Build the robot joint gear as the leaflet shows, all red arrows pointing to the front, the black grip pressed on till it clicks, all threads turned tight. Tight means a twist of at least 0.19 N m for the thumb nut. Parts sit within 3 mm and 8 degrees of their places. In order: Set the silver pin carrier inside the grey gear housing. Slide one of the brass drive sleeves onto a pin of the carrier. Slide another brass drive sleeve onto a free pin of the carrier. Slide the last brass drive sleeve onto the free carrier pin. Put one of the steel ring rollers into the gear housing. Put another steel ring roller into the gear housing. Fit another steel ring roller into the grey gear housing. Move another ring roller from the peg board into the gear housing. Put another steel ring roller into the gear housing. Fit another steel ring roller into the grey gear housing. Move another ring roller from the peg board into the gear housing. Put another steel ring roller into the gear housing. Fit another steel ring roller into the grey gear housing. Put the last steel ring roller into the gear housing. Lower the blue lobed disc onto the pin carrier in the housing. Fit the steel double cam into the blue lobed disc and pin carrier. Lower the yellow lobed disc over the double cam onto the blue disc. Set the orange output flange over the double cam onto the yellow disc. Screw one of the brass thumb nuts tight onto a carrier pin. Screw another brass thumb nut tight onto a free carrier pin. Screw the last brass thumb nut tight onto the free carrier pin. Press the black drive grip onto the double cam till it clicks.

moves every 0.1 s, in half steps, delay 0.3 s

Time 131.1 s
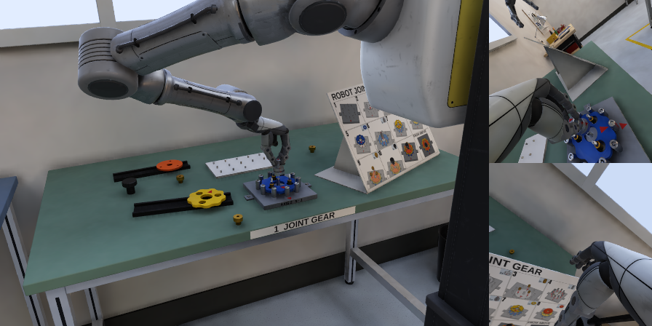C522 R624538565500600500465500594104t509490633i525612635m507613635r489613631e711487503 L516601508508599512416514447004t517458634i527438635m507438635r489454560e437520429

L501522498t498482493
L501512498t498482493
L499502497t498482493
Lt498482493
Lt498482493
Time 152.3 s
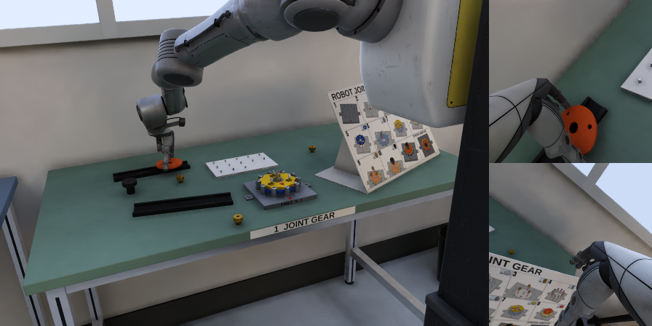C522 R624538565500600500465500594104t509490633i525612635m507613635r489613631e712487503 L429618562499600500504500400060t509507634i516408636m507452568r489454560e463524469

L554450451500574500500t500465501
L563470444501586498500t500465501e473524459
L575490439499588497500t499466501e490528478
L590498437499586497500t499466501e494520483
L602498432499580497500t499466502e490510481
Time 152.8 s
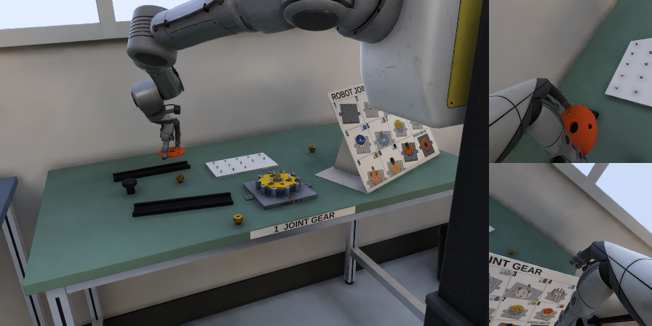C522 R624538565500600500465500594104t509490633i525612635m507613635r489613631e712487503 L435606557498600500474499403059t509506634i517409636m507452568r489453560e451512460

L610496430498570496500t499466502e489502482
L614496432498560496500t499466502e492498486
L615496433499552497500t499465501e493496489
L614498435498546499500t499465501e496496495
L616500436498544499500t499465501e501498503
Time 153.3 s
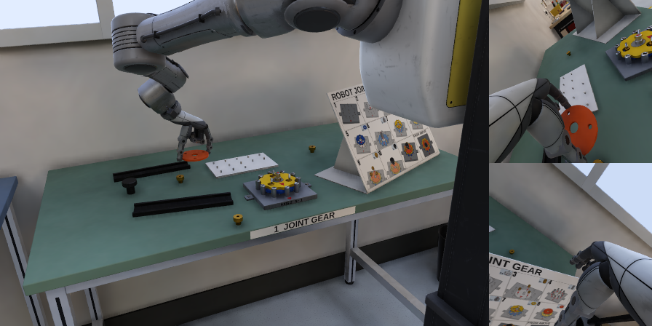C522 R623538565500600500465500594104t509490633i525612635m507613635r489613631e711487503 L458605540499600501417499445060t509506634i517409636m507452568r489453560e445514451

L617498438498544499500t499466501e506500510
L615498437499544497500t499466501e508500514
L615498437499544497500t499465501
L612498438498544499500t499465502
L599502444498538499500t499466502
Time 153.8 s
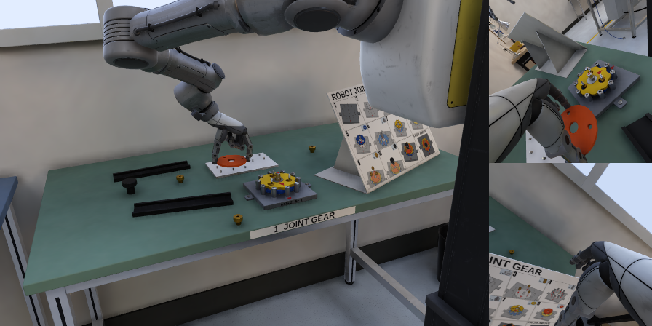C522 R623538565500600500465500594104t509490633i525612635m507613635r489613631e711487503 L488605524499600501401499484060t509506634i517409636m507452568r489453560e443511449

L573508457498528499500t499466501
L544510472498516499500t499465501
L519504488t499465501e509504512
L504500498501502498500t499466501e505498507
Lt499466501
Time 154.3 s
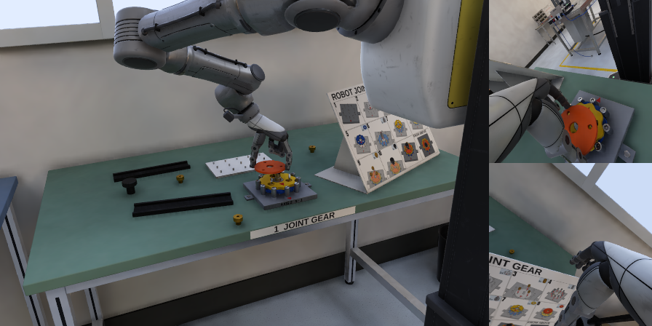C522 R624538565500600500465500594104t509490633i525612635m507613635r489613631e711487503 L514606509499600500402499518060t509506634i517409636m507452568r489453560e447513454

Lt499466501
Lt499466502
L500498496t499466502
L502500497t499466501
L505500496502498501500t499465501
L506500497t499465501
